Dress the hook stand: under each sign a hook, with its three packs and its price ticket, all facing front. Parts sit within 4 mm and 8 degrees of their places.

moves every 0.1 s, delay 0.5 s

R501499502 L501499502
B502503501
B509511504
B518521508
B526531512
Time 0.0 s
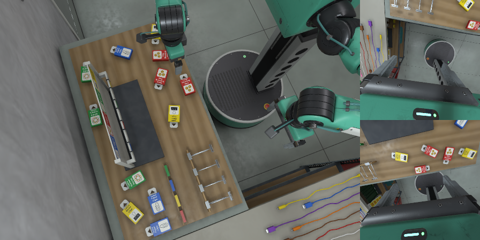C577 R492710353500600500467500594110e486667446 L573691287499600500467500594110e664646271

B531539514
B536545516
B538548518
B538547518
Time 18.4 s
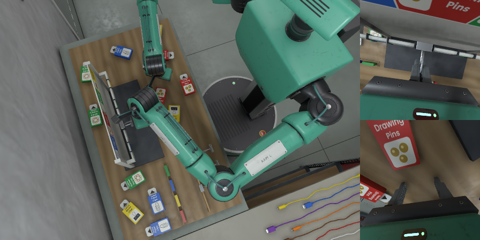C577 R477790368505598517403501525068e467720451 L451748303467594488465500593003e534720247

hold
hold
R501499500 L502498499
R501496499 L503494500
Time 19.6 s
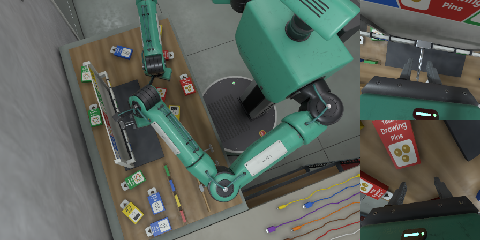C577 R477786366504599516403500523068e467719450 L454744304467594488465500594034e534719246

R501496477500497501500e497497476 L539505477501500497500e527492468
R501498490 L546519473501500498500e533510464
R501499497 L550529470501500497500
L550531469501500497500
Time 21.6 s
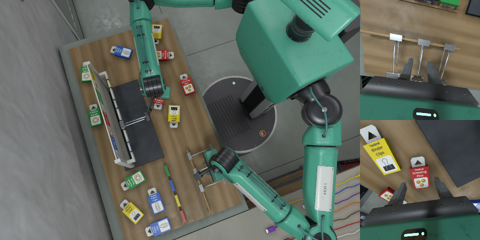C577 R476778341502598517401500514068e461716424 L526772261483598494465500594034e607722206

hold
R500500502 L500499502
L499499502
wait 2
L501499501
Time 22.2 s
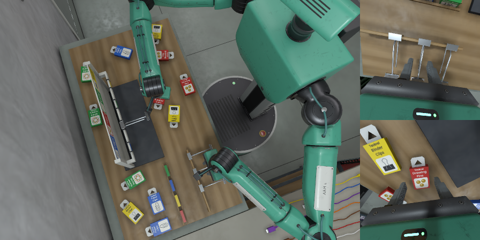C577 R476778341502598517401500514068e461716424 L526773261483598493465500594034e607723206

hold
R501501502
R501505503500501500500
R500511504500502500500
R500517505500502500500
R501520505
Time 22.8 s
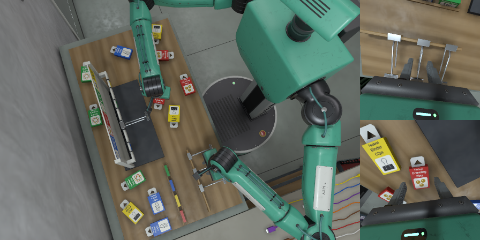C577 R476778342502598517401500514068e461716424 L526773261483598493465500594034e607723206

R502520505500501500500
R501516504
R501509503
R501504502
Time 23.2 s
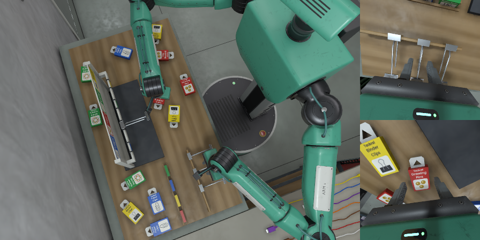C577 R476782343503598517401500516068e461718425 L526773261483598493465500594034e607723206

hold
hold
R501500501500500500480
hold
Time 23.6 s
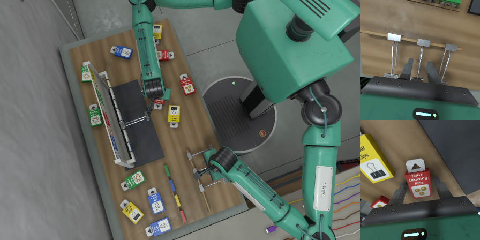C577 R476790344503598517401500517068e462722426 L526773261483598493465500594034e607723206

hold
hold
R500498501
R500494501500500500496
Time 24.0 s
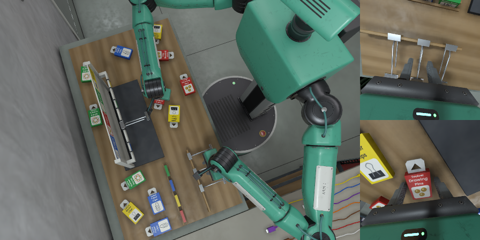C577 R476790344503598517401500517067e462723427 L526773261483598493465500594034e607723206

R500487499499501502500
R501482497498503505500
R501479494496505509500
R500480490494509515500e497486494
R499482486491513520500e498490489
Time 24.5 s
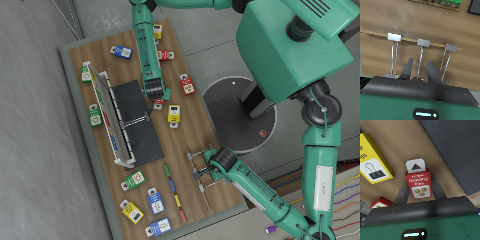C577 R476790344503598517401500517051e462723427 L526773261483598493465500594034e607723206

R499485482487515523500e499497487
R499487480484516525500e499501485
R499488479481517525500e500504481
R500487480480516524500e501508479
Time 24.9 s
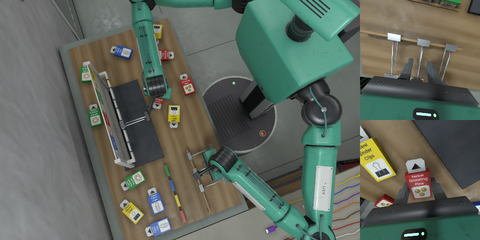C577 R476783343496599514402493521051e461720427 L526773261483598493465500594034e607723206

R500486480478514523500e502510479
R500485480476513523500e502511479
R501485480475512522500e503514478
R502484480473510521500e504515479
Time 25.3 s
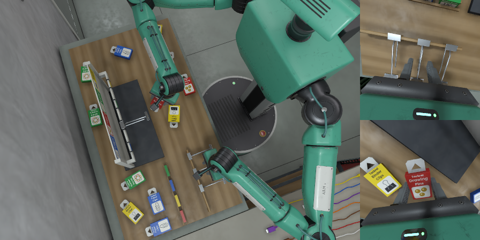C577 R475777335465594501416469545051e460717421 L526773261483598493465500594034e607723206

R501483481472508520500e506514479
R501484482473506519500e506513480
R498485482475504517500e505512484
R495487484479502513500e504508489
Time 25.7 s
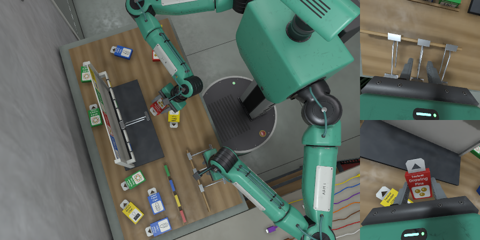C577 R475771326434573484442463573051e461721412 L526773261483598493465500594034e607723206

R492491488485501509500e502504494
R490494492491500506500e500500499
R491497495496500503500e500499500
R494498498
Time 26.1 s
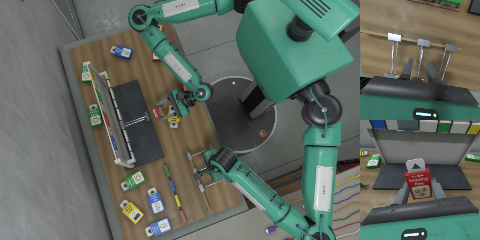C577 R475765317413541471462483591051e463727403 L526773261483598493465500594034e607723206

hold
hold
hold
R496499500499500499500 L500503501
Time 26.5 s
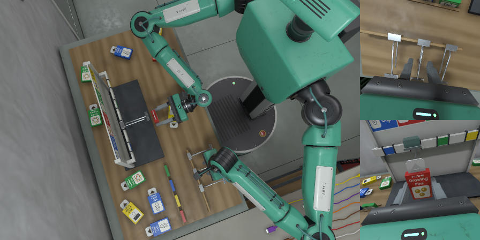C577 R472761311408520466465499594051e464729399 L526773261483598493465500594034e607723206

R492498498 L500509501
R491499498 L498516501
R492500498500500499500 L497520500500501501500
R492500498 L498520500
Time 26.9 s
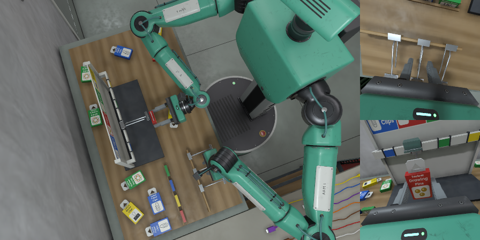C577 R470761310408519466465500594051e464729400 L526773261483598493465500594034e607723206

R493499499 L498517500
R492499498e499496500 L498512501
R490500497e499495500 L499506501
R487500496e499496501 L500502501
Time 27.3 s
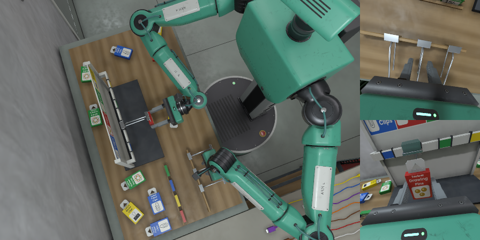C577 R467760308408520466465501594051e464729401 L525779261483598494465500594034e607725206

R484501495e499498502
R482501495e499497502
R482501495
R482501495
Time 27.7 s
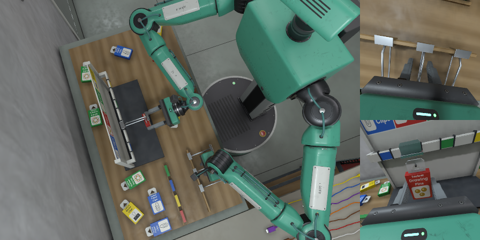C577 R463761307408520466465501594051e464728402 L524786261482598494466500594034e607728207

R484501495
R488500496
R494501499
R499500501
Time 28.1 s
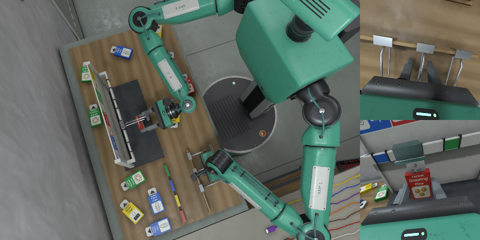C577 R456762304408520466465501594051e463726402 L524786260482598494466500594034e607728207

R500499501
hold
hold
R501499502500501500517 L500499501500500500466
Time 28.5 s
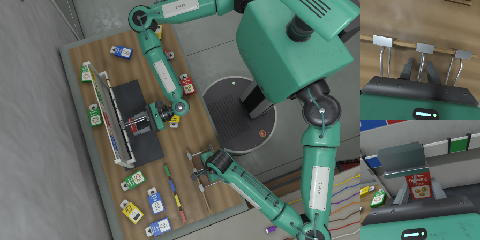C577 R449762302408521466465501594051e463726403 L524786260482598494466500594034e607728207

hold
hold
R500499501
R501499501
R505499503 L501496501
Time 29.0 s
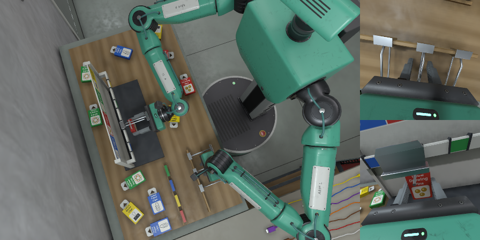C577 R449763302408521466465501594052e463726403 L524786260482598494466500594032e607728207

R511500505e500499498 L501491501
R519500509e500500499 L500484501
R526499513500500499500e501505501 L499478502
R528501523500500495500e500506510 L494471504
R527505533501500490500e499505521 L488464506
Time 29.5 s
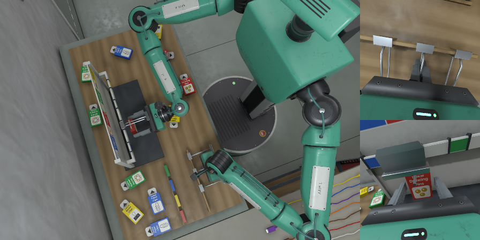C577 R449763302408521467466501594068e463726403 L524786260482598494466500594003e607728207

R520508545502501484500e498503537 L479459510
R514511555503502478500e498500553 L471457514500499499500
R510512562504503474500e501497564 L463461519
R508513565505504471500e505493572 L457465521
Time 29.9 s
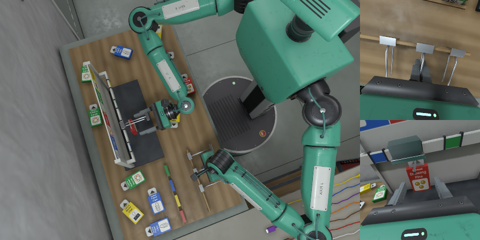C577 R457763305408521466466501594068e463727403 L524780261482598494466499594003e606726207

R508513567506504470500e511488575 L452470523
R509512568506504471500e518485575 L450475524500500500500
R509511567506505471500e523480573 L449478525
R510511568507506471500 L448479525500500500500
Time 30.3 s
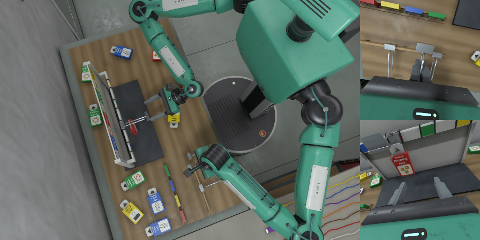C577 R466766323415543468468506594068e463728418 L516764264483598494465499594003e594722207

R511510567508506471500 L450482521
R511509565508506472500 L454486516
R509506558507506475500 L463491510
R508505549507505479500 L472495504
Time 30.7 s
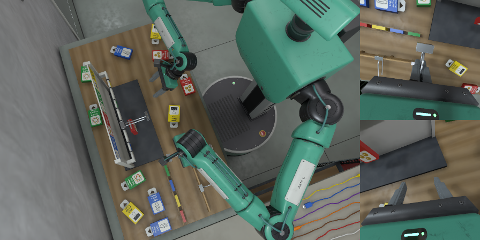C577 R469772351440576477476510597068e467724449 L495751274484599494465500594003e570718215

R507503534505504485500 L484500499
R505501521503503491500 L492502497e495496504
R503500510502501495500e503496504 L497501497501500500500e498497502
hold
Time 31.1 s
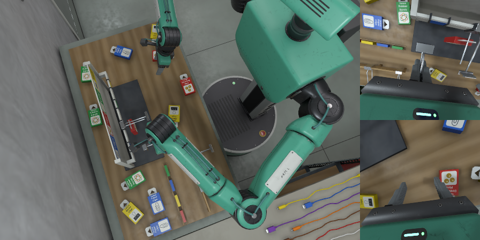C577 R474776380475597491488506599068e481715478 L473743283485599495465500594003e550713228

hold
hold
hold
hold
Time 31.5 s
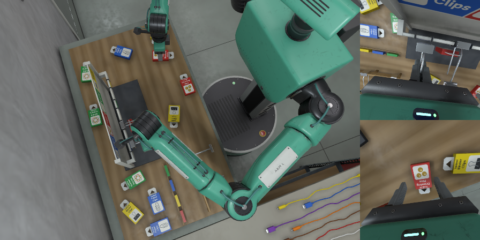C577 R476778396499600499495501600068e491712489 L464742284485599494465500594003e544711233

L503499498
R502499498
hold
L502499499
hold
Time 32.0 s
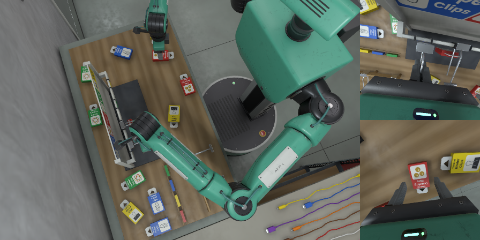C577 R476778397501600500495501600068e491711489 L463742284485599495465499594003e544711233

hold
R501503500 L498502498499499500500
R500508500 L494504497
R500515500 L492504497
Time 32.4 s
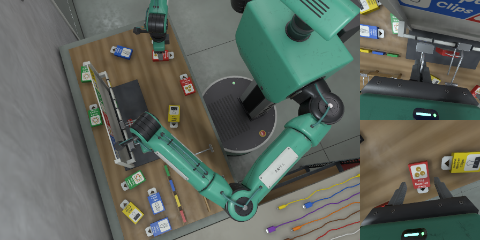C577 R476778397501600500495500600068e490711488 L464742284485599495465499594003e544711232

R500520500 L494502497
R501520500 L497500499
R501516499
R501511499 L501499499
R501506500 L502500497
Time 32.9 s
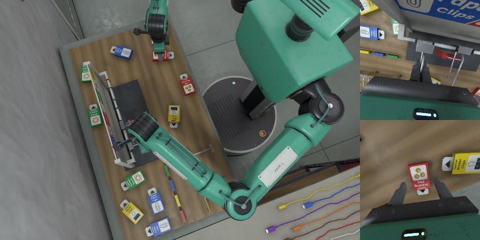C577 R476781397500600499495501600068e490712488 L462744283485599494464500593003e544712233

L502501498
L501502500
L501505501
L501508500
